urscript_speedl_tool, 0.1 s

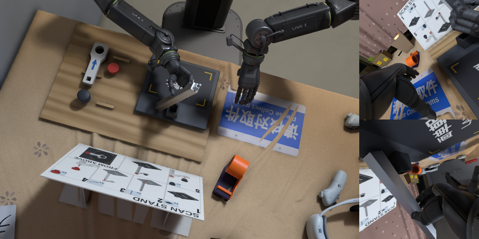R 84 1006 398, -18 -39 -90, 89 34 -32, 16, tips 11 24 104, 19 52 106, 4 54 106, -10 42 100, -24 47 92. L 288 1046 448, 0 100 0, 8 0 100, 81, tips 13 10 103, 18 -89 104, 3 -90 105, -11 -90 102, -24 -88 86. Base. Camera 1164, 9 95 30, 100 -9 0

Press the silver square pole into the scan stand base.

speedl(in_tool([-0.003, -0.002, 0.006, 0.00, 0.00, 0.00]), a=5) # right
rq_move(253) # right
set_thumb([0.000, 0.000, 0.000]) # right
set_index([0.000, 0.000, 0.000]) # right
set_middle([0.000, 0.000, 0.000]) # right
set_ring([0.000, 0.000, 0.000]) # right
set_little([0.000, 0.000, 0.000]) # right
speedl(in_tool([0.003, -0.003, 0.002, 0.00, 0.00, 0.00]), a=5) # left
rq_move(0) # left
set_thumb([0.000, 0.000, 0.000]) # left
set_index([0.000, 0.000, 0.000]) # left
set_middle([0.000, 0.000, 0.000]) # left
set_ring([0.000, 0.000, 0.000]) # left
set_little([0.000, 0.000, 0.000]) # left
set_base([0.000, 0.000, 0.00])
